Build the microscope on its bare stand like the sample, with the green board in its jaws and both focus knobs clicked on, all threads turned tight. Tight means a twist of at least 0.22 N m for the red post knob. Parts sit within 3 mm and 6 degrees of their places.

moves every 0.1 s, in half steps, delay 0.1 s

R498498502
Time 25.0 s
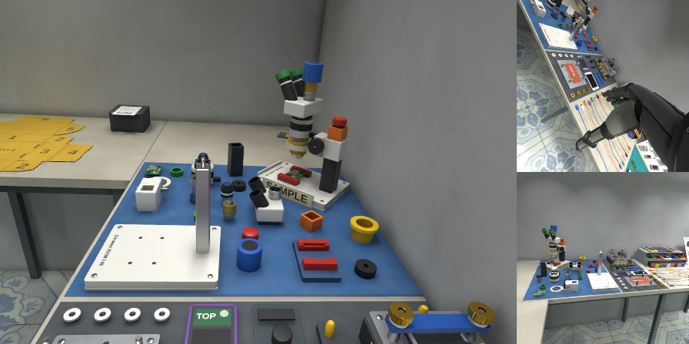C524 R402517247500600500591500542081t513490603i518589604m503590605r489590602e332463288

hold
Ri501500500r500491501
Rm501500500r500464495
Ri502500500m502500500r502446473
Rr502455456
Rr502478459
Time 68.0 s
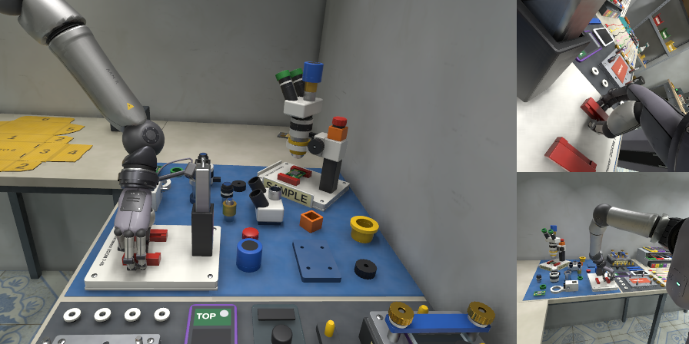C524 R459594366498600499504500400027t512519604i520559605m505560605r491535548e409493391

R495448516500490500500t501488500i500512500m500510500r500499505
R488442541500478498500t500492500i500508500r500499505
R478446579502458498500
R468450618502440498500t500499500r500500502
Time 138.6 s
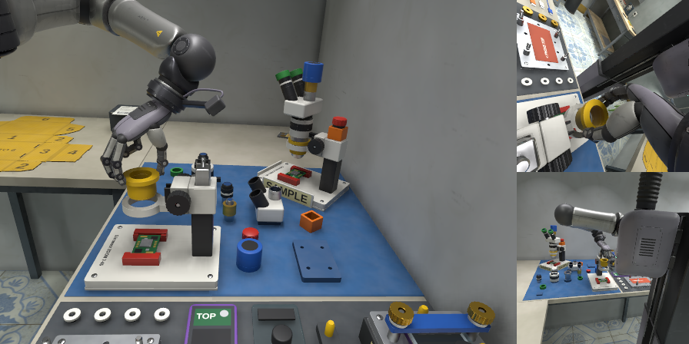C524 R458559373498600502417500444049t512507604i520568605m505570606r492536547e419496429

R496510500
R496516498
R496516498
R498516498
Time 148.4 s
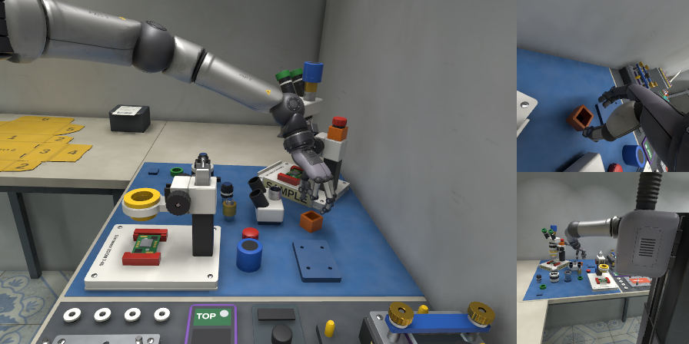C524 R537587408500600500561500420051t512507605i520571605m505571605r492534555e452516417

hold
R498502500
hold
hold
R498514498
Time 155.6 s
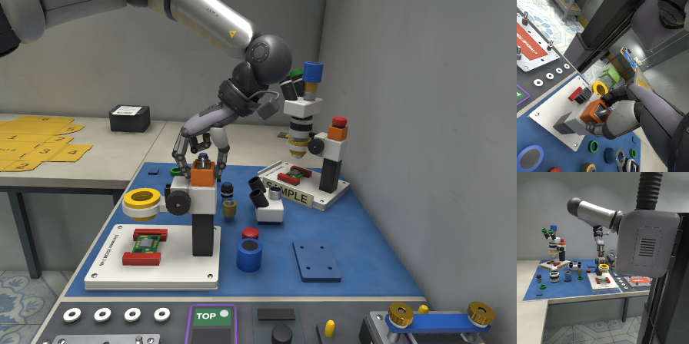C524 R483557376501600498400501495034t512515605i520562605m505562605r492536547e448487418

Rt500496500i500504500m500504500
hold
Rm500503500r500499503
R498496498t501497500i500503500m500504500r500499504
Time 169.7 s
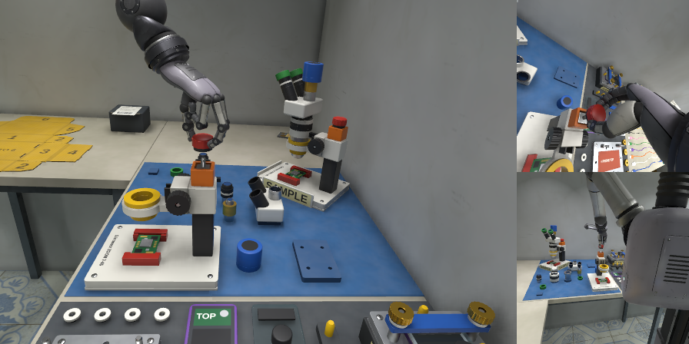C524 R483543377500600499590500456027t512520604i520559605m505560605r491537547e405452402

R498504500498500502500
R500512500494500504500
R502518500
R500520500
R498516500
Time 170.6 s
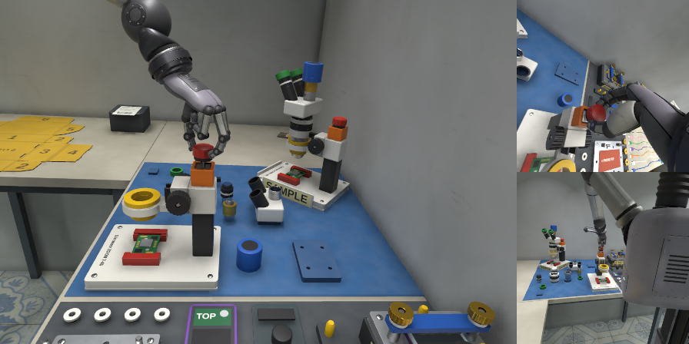C524 R483548377498600496590501456027t512520604i520559605m505560605r491537547e408455404

hold
hold
R498502500
R498506500
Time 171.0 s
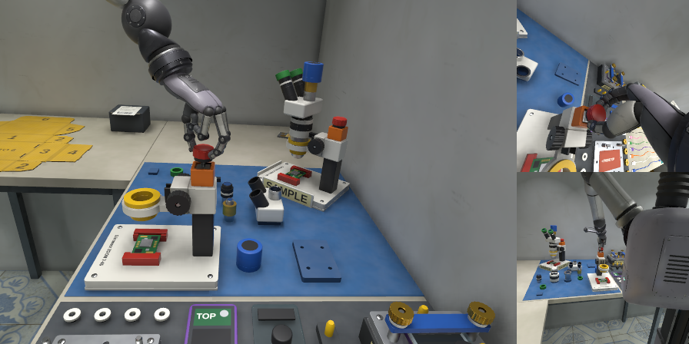C524 R483548377498600496590501456027t512520604i520559605m505560605r491537547e408455404

R498508500
R498508500500502500500
R498504500500516500500
R498502500500536500500
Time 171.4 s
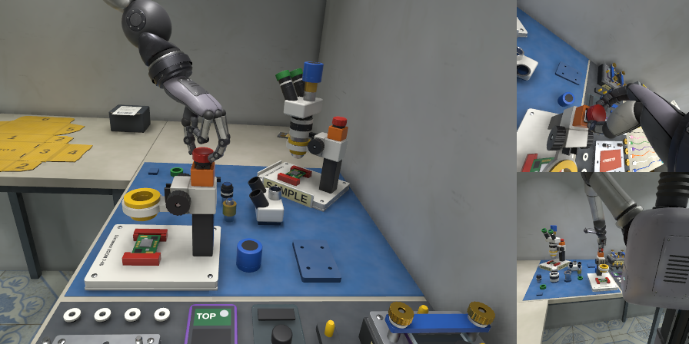C524 R483549376498600497589501454027t512520604i520559605m505560605r491537547e409456405

R500500500500556500500t503515496i499494499m500492498
R500500502500570500500
R500500502500578500500
R500500500500582500500
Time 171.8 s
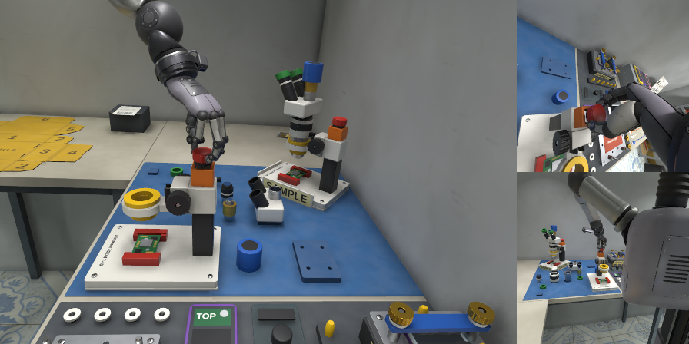C524 R483549376496600498568501427027t512520604i519559605m505560605r491537547e406470419

R500500500500576500500
R500500500500564500500t502511497i500495499m500494498
R498500500500542500500t501504500i500498500m500498500
Rt500499500i500501500m500501500
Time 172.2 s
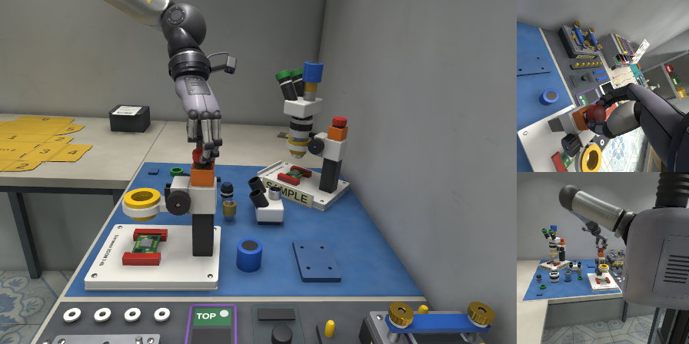C524 R483549376496600499536501407028t512520604i520559605m505561605r491537547e408482424

Rt500498500i500502500m500502500
Rt501497500i500503500m500503500
R498500500t501496500i500504500m500504500
Rt501489500i500511500m500510499r500499503
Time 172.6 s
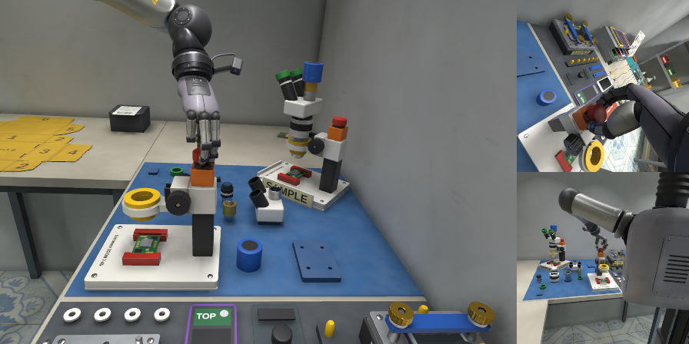C524 R483549377496600499533501405034t512517604i520563605m505564606r491537547e409483424

Ri500509500m500508499r501498505
Ri500506500m500505500r501498506
Rr500498505
hold
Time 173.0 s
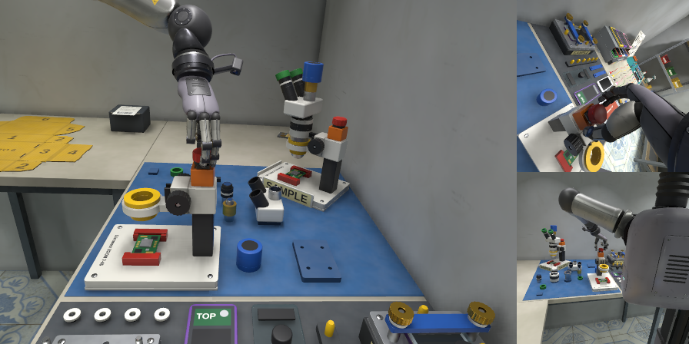C524 R483549377496600499533501406051t512507604i520571605m506572605r492534553e409483424

Rr500500502
R500498496t500497500i500503500m500503500
R515498477500496494500t500496500i500504500m500504500
R530498458501494490500i500504500
R533500452501490490500
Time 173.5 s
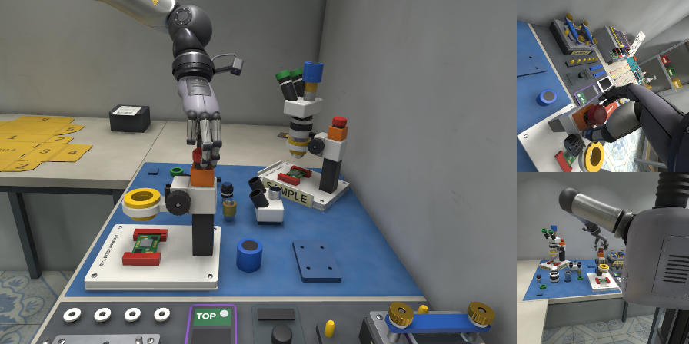C524 R485549375497600499534500406057t513505604i520574605m506574605r492534555e410482422

R530500458502490494500
R518498465500490498500
R508498466500490500500t498506501
R494500466500490500500t496507501
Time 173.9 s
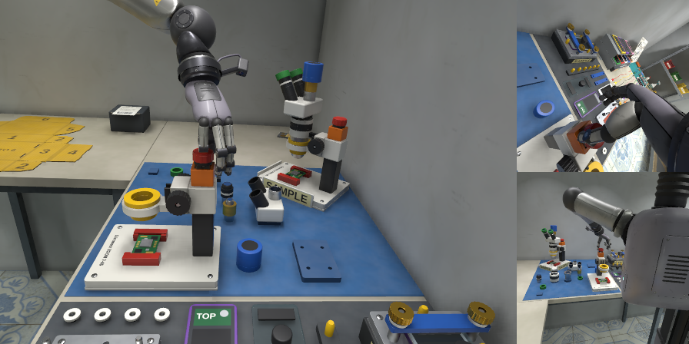C524 R490549370500600500539500408065t517498604i520575605m506575605r492534555e414480419

R482500471500488500500t493508501
R471500480500488500500t490508500
R465500490498488500500
R462500500498488502500t482504500
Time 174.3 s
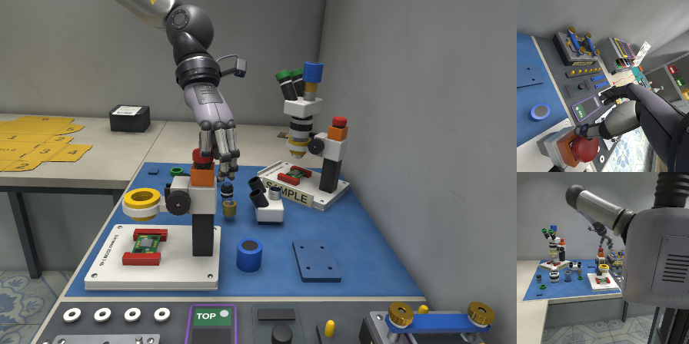C524 R489549366501600501544500410056t526507604i520575605m506575605r492534555e414477417

R465500514498486502500t480496500
R476502529500486502500t482489499
R492502538500486500500t489486498
R508502538500488500500t496485498
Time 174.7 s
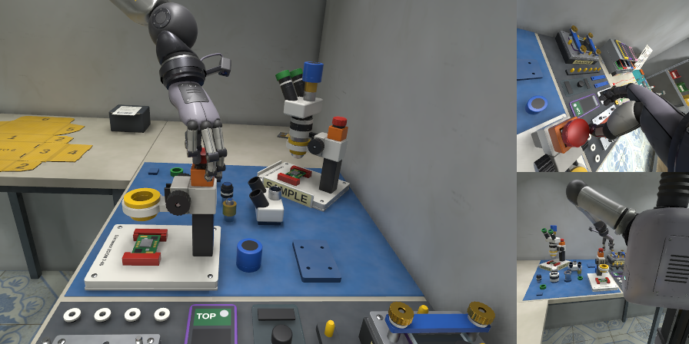C524 R484549367500600500549500413052t504511604i520575605m506575605r492534555e410474419

R519500527500488500500t502489499
R525500517500488500500t506492500
R528498506500488500500t510497501
R528498497500490498500t512500502
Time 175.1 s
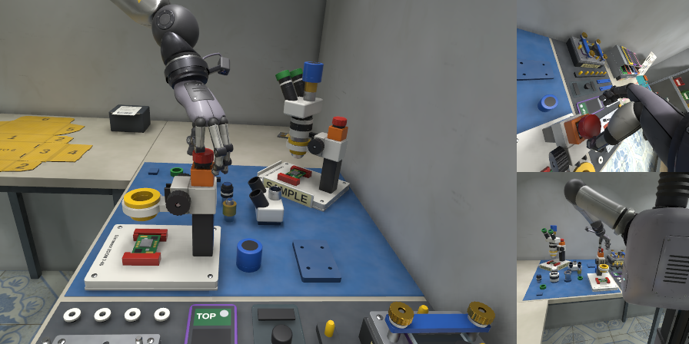C524 R487550371499600500556500417066t500497602i520575605m506575605r492534555e411475418

R527498487500490498500t513504502
R523500477500490498500t512508502
R512500467500490500500t507511501
R496500466500490500500t501511501
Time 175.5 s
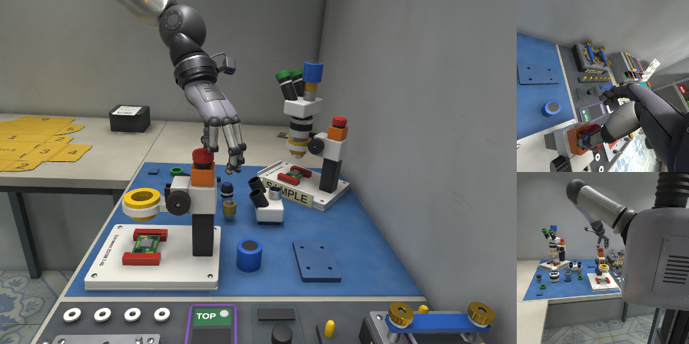C524 R492550371500600500561500420067t518496604i520575605m506575605r492534555e414473415

R482498471500490500500t497510501
R471498482500488500500
R465500490498488500500
R464500500498488502500t487501500
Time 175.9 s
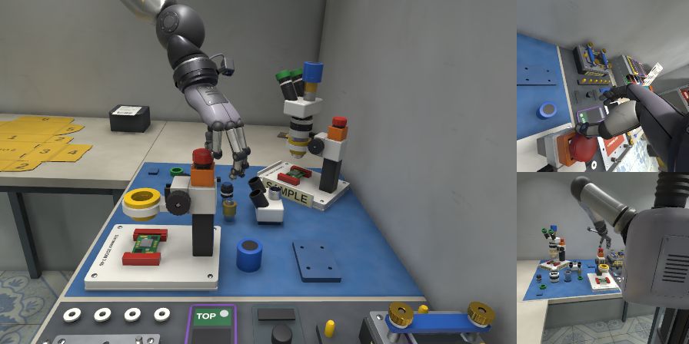C524 R491549367501600501565500424054t528509604i520575605m506575605r492534555e414469412

R464502508498488502500t484495500
R471502512t482487500
Rt482480500
Rt483475500
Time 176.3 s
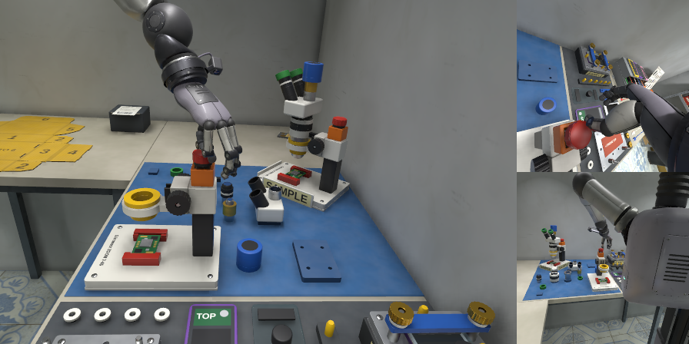C524 R488549367500600500568500427040t515523603i520575605m506575605r492534555e412466412

Rt490473499
Rt497480498
Rt505495500
Rt509505502
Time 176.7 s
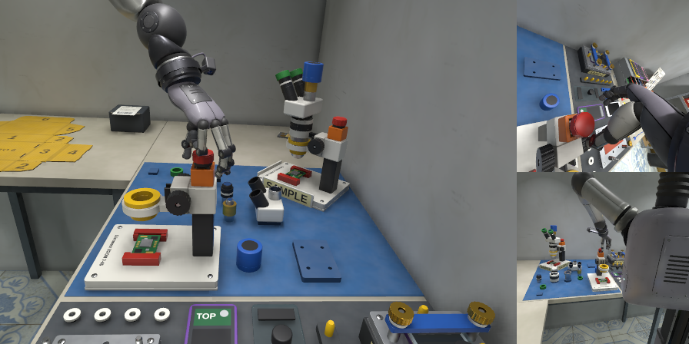C524 R486550369500600500569500428069t502494602i520575605m506575605r492534555e412466412

Rt509509502
R498498498t507508501
Rt506508501
Rt507508501
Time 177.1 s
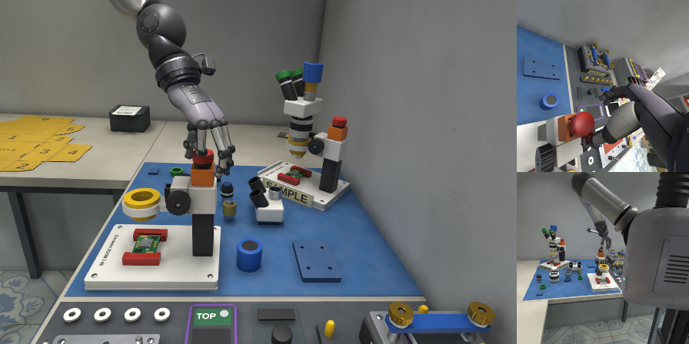C524 R486550369500600500569500428064t508499604i520575605m506575605r492534555e412466412

R504498498t507508501
Rt508509501
Rt508510501
Rt509510501
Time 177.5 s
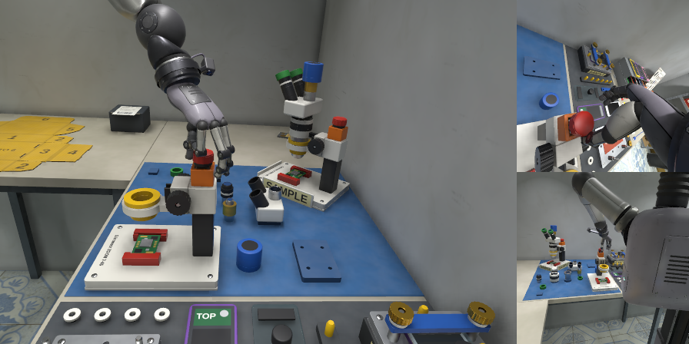C524 R486550368500600500569500428064t510499604i520575605m506575605r492534555e412466412

R504498506500498498500t509511501
R507498516500496498500t509512501
R511498523500492500500t510513501
R520498529500492500500
R527498527500490500500t512512501
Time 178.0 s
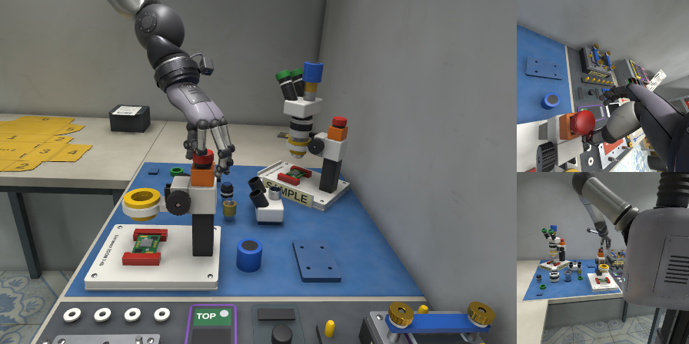C524 R486550370499600500572500430062t509501604i520575605m506575605r492534555e411466412

R537498518500490498500t513513501
R538500502500490498500t511515500
R533500486502490500500t505516500
R521498477502490500500t500511500
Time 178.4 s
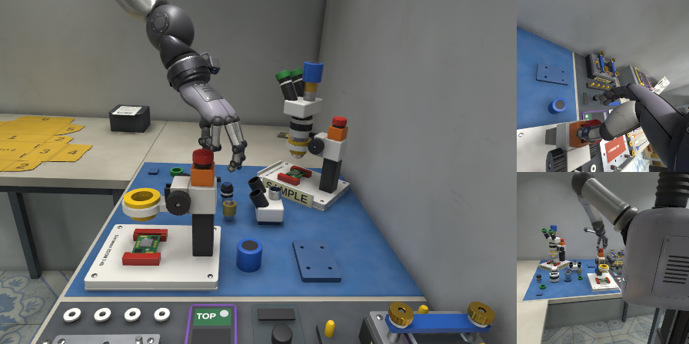C524 R491550373500600500576500435055t522508605i520575605m506575605r492534555e414466410

R509496475500490500500t497504500
R497496476500490498500t493493500
R489498479500490500500t492490500
R481500483500490500500t492489500
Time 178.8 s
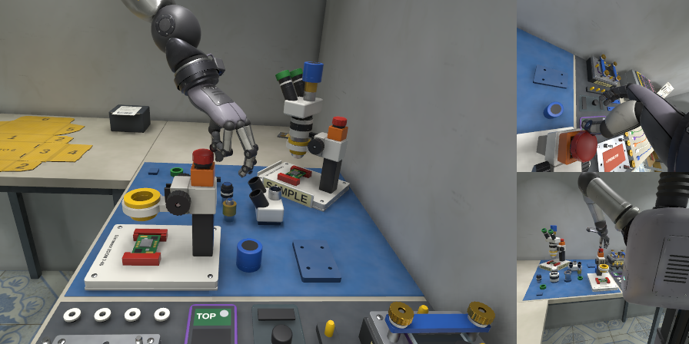C524 R493550369500600500579500439050t520513605i520575605m506575605r492534555e416463405

R469500490500488500500t491488500
R464500502500488500500t490486499
R463500514500488500500t490483499
R471502528500488500500t494480498
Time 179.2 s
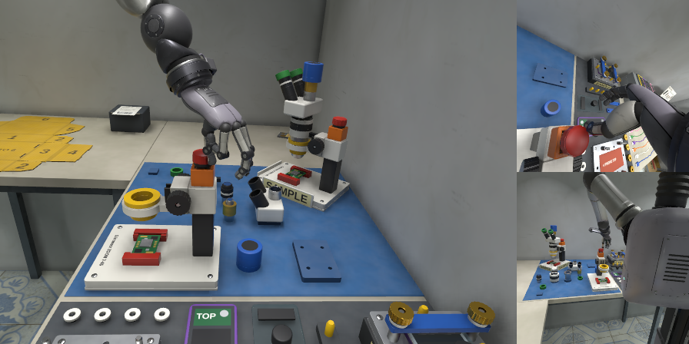C524 R490550367500600500583500444049t511514605i520575605m506575605r492534555e415458401

R486500537500488500500t500481498
R500500538500488500500t503487498
R512500531498490500500t505494499
R519500523500490500500t505502501
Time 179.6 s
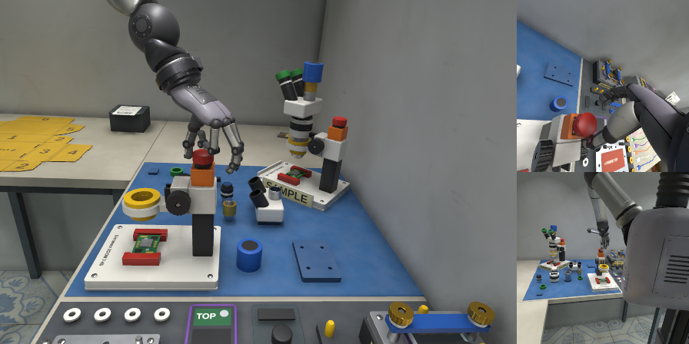C524 R488550373500600500586500450070t508493603i520575605m506575605r492534555e414457401

R525498513500490500500t504509502
R526498503500490500500t504511502
R528498491t503513502
R523500479t501514501
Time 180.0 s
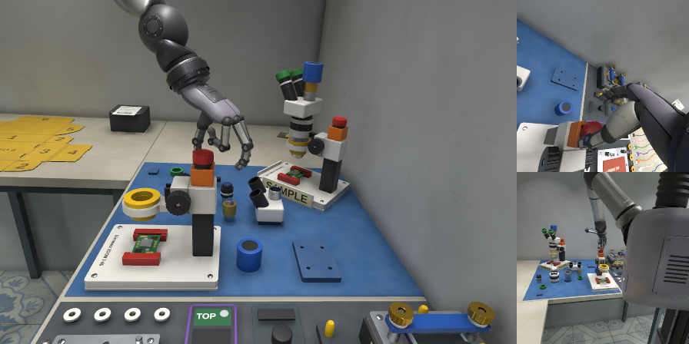C524 R492550375500600500589500455069t515494604i520575605m506575605r492534555e416458400

R514500467500498500500t497514501
R500500464t493514500
R486498465t490511500
R472500471
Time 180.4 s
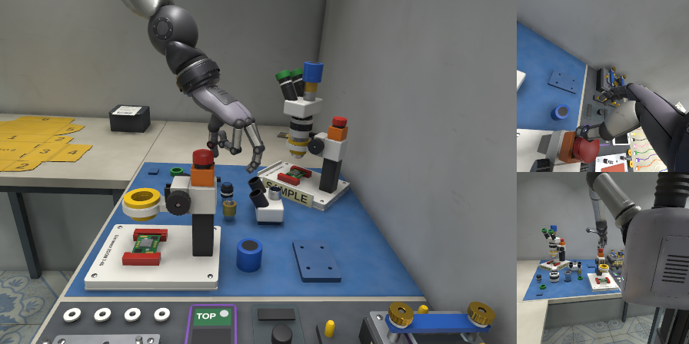C524 R495550372500600500589500455055t523508604i520575605m506575605r492534555e418458396

R465500482500498500500t487500500
R464500496t489494500
R466500510t491489500
R475502521t496486500
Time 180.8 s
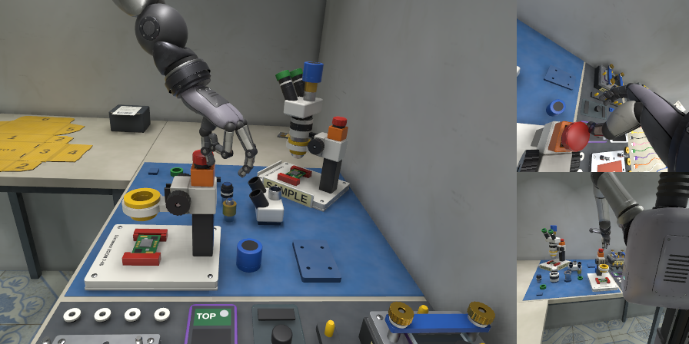C524 R491550369500600500590500456046t508517604i520575605m506575605r492534555e416455394

R484502529t500485500
R496500532t504486500
R508500532t508489500
R517498525t512493500
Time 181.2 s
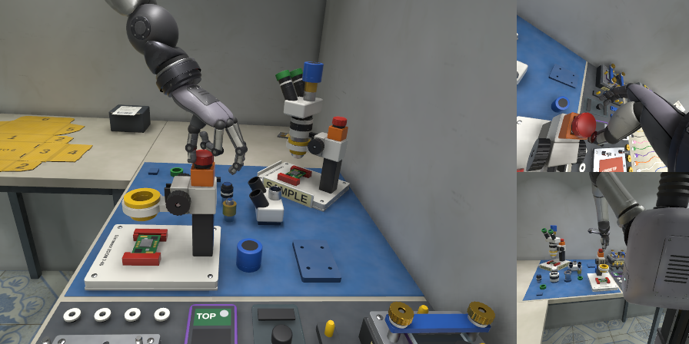C524 R488550372500600500590500457062t501501603i520575605m506575605r492534555e414456398

R527498517t514498501
R526498509t514502501
R522498501t511507501
Rt505509501
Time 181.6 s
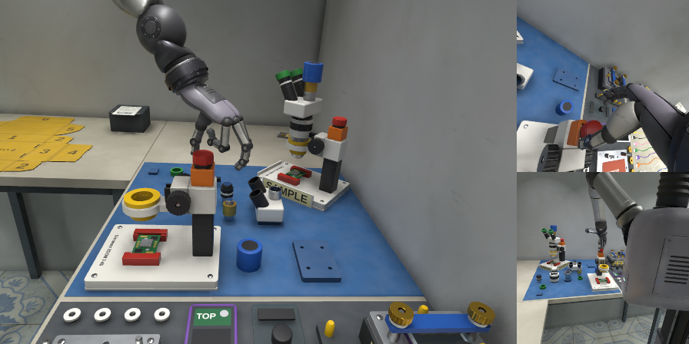C524 R492550375500600500590500457069t515494603i520575605m506575605r492534555e416458399

Rt501509501
Rt498508501
R496498498t496507501
Rt494507500
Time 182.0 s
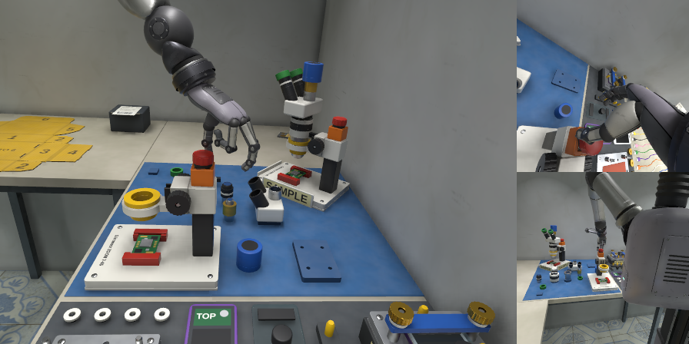C524 R493550375500600500590500456062t520501604i520575605m506575605r492534555e416458399

Rt493506500
R500498496t492505500
R503496488t491505500
R507496480t490505500
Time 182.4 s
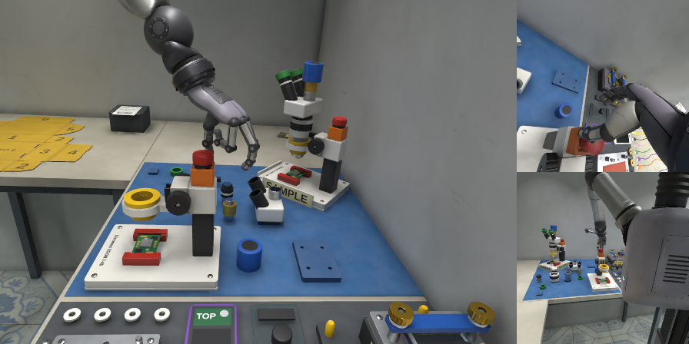C524 R493550376500600500590500456060t518503604i520575605m506575605r492534555e416458399

R506496470t490505500
R500498464t488505500
R488498463t486504500
R476500465t483501499
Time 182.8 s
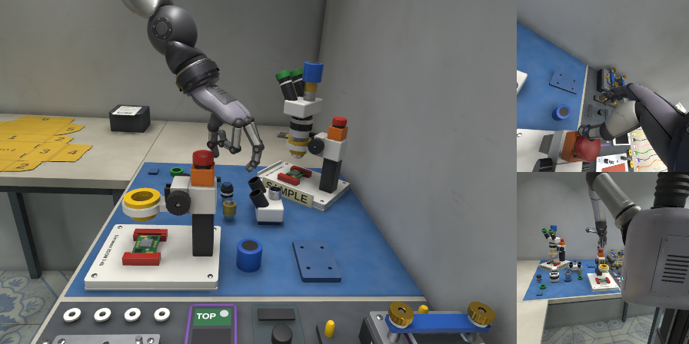C524 R495550373500600500590500455054t520509605i520575605m506575605r492534555e418458396

R467500478t484495499
R464500492t489490499
R470498508t496490499
R477500513t505494500
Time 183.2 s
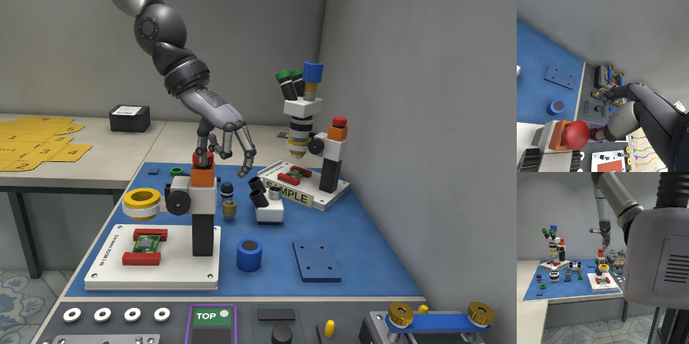C524 R490550369500600500590500456056t503507604i520575605m506575605r492534555e416455394

R485500513t509497501
Rt510499501
Rt511499501
Rt511498500
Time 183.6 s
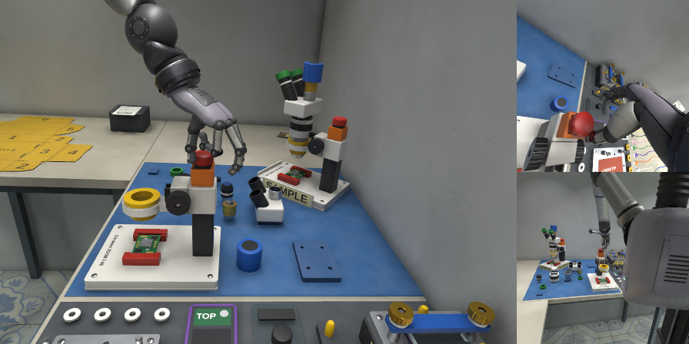C524 R488550370500600500590500456059t506504604i520575605m506575605r492534555e415454395

Rt511498500
Rt511499500
Rt511500500
hold
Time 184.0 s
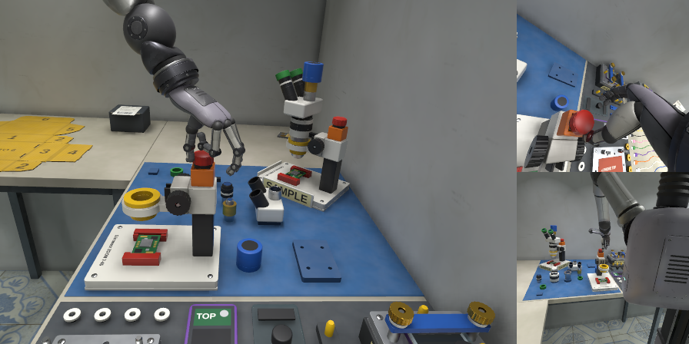C524 R487550370500600500590500457062t510501604i520575605m506575605r492534555e415454395

Rt510502501
Rt510502501
R502498504t510503501
R494496496t510505501
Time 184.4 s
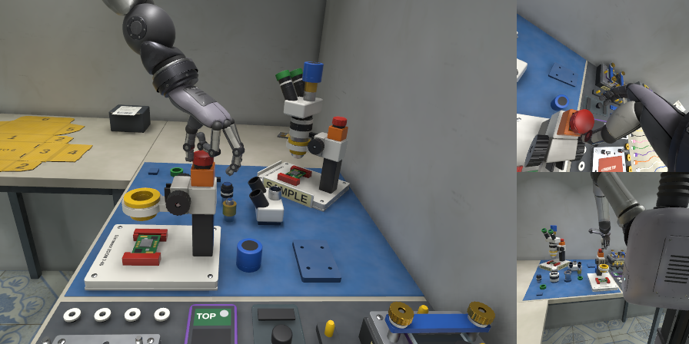C524 R487550370500600500590500457063t512499604i520575605m506575605r492534555e415454395

R485492491500500498500
R484480495500494498500t508506500
R486470507500486500500t501501500i500494500m500495500
R485470523500474500500t496498500
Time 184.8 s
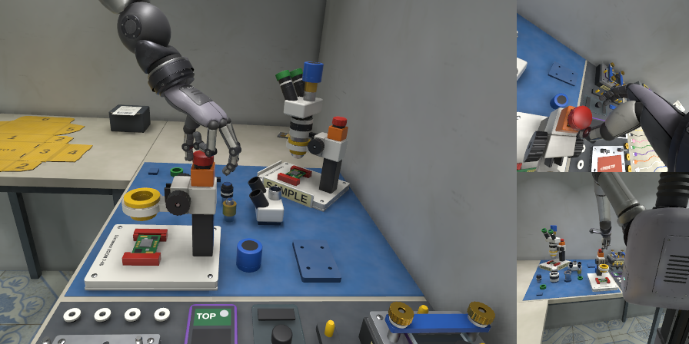C524 R486549369500600500591500458060t519503605i520575605m506575605r492534555e413451392

R484482535500466500500t494497500m500495500
R484498535500464500500t496506500i500499500m500499500
R488510531500470500500t498520499i499494500m500494499r500500498
R491520519t499503500i500499500m500499500r500500501
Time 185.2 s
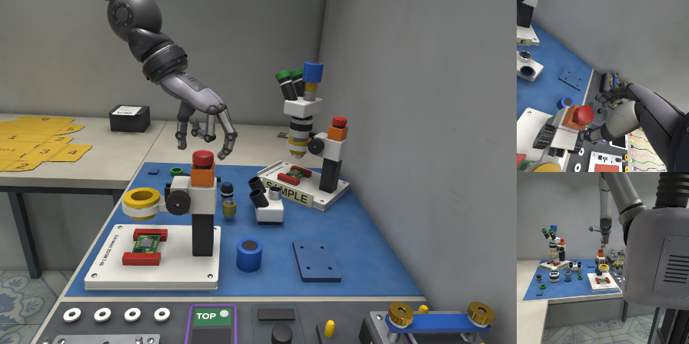C524 R484546374500600500597500475053t514504605i520570605m506570605r492534555e411447385

R495524510t499502500r500500501
hold
hold
R498502500
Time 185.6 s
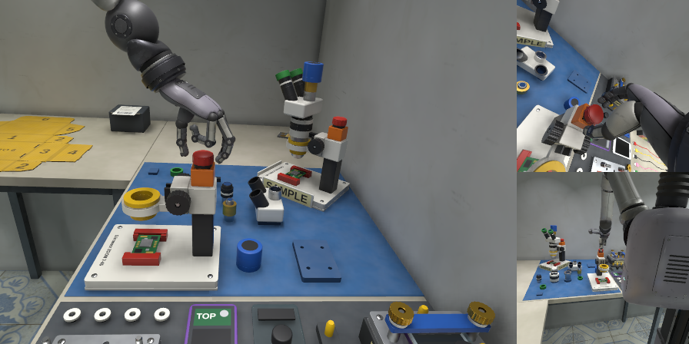C524 R483550376500600500598500480047t513509605i520569605m506569605r492534556e413448384

Rt500503500i500495500m500495500
Rt500510500i500488500m500488500
Rt500510500i500488500m500488500
Rt500511500i500490500
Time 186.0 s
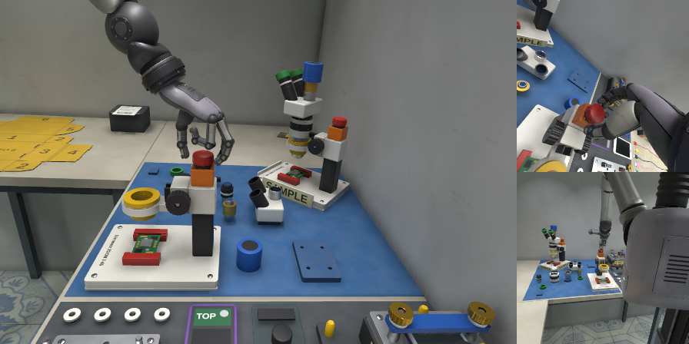C524 R483550376500600500598500480035t512514605i520562605m506562606r492534556e413448384

Rt500505500i500501500m500499500
Rt501509498i499495499m500496498r500500499
Rt502522493i498488497m499489496r500500497
Rt503533486i498481494m499482492
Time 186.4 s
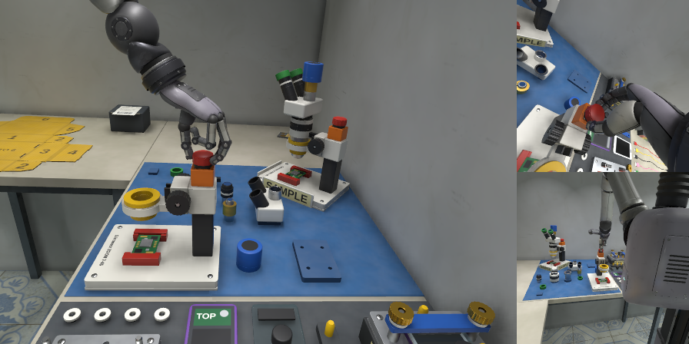C524 R483550376500600500598500480027t513520605i520560606m505559605r492534555e413448384

Rt504534485i498480493m499482492
Rt504535484i498479493m499481492r500500498
Rr500500498
Rr500500498
Ri496480493r500500498
hold
Rt504534485r500500498
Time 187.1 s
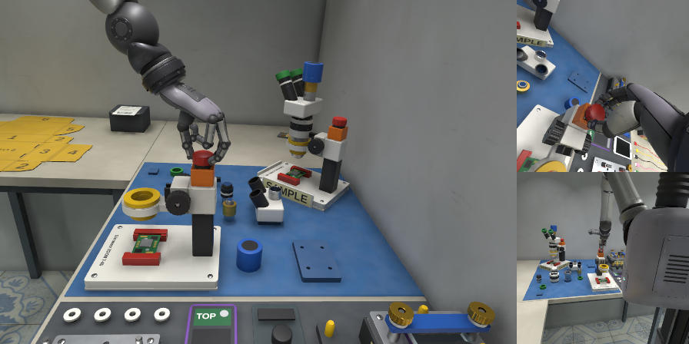C524 R483550376500600500598500481025t512520604i521558605m504557605r492534549e413448384

hold
Rt504533486i496481494m501483493r500501498
R498496502
Rt504532487
Ri498481494m500483493r500501499
Rt504531487m500484493
